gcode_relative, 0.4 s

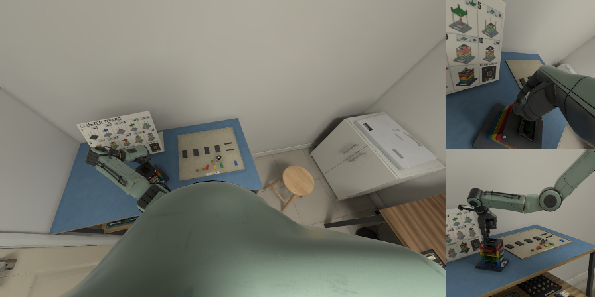R 591 355 159, 0 0 -100, 58 -82 0, 3, tips 20 41 148, 22 72 150, 8 54 76, -13 52 68. Base. Camera 98 -13 941, 52 -11 -85, -20 -98 0

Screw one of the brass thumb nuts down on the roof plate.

G91 G1 X0.0 Y0.0 Z0.0 A0.0 B0.0 C0.0 S4.9
M100 (thumb) -1.2 -14.0 4.1
M100 (index) -1.4 13.2 3.5
